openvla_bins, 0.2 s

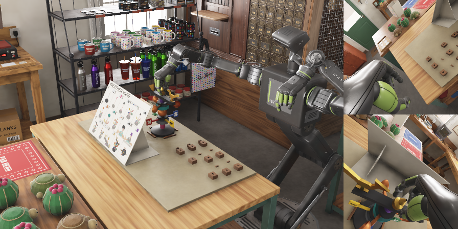R -47 -119 2043, -3 91 42, -88 17 -43, 6, tips -1 33 124, 31 64 125, 7 44 68, -10 41 60, -22 40 54. L 457 -28 1596, 0 90 44, 91 -17 37, 21, tips 15 -22 124, 15 -72 126, 6 -43 74, -10 -40 66, -21 -39 59. Base. Camera 1008, 0 -91 -42

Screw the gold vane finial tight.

128 128 128 128 128 128 0 136 134 127 124 121 126 128 128 128 128 128 128 128 128 129 128 128 128 128 128 128 55 128 128 128 128 128 128 128 128 128 128 128 128 128 128 128 128 128 128
